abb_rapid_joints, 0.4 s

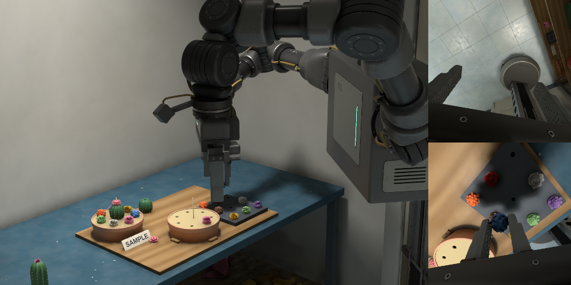R joints 96 72 -115 119 -71 -8 37, 378 -460 114, 0 0 -100, -99 -14 0, 27. L joints -30 143 38 97 -78 42 133, 487 400 452, 0 0 -100, 0 -100 0, 110. Torso joints 849. Camera 601 1545 897, -10 -95 -31, -99 11 -2
T_ROB_R: MoveAbsJ [95.7,71.9,-115.1,119.2,-71.5,-7.9,37.4], vmax, fine, tool0;
T_ROB_R: g_MoveTo 26.6;
T_ROB_L: MoveAbsJ [-29.9,142.6,37.9,97.2,-77.8,42.4,132.9], vmax, fine, tool0;
T_ROB_L: g_MoveTo 110.0;
Set_torso [848.7];

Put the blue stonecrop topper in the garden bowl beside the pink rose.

T_ROB_R: MoveAbsJ [96.8,56.0,-114.1,122.8,-71.9,-6.5,56.6], vmax, fine, tool0;
T_ROB_R: g_MoveTo 22.9;
T_ROB_L: MoveAbsJ [-29.8,142.7,37.9,97.1,-77.9,42.5,132.8], vmax, fine, tool0;
Set_torso [847.4];
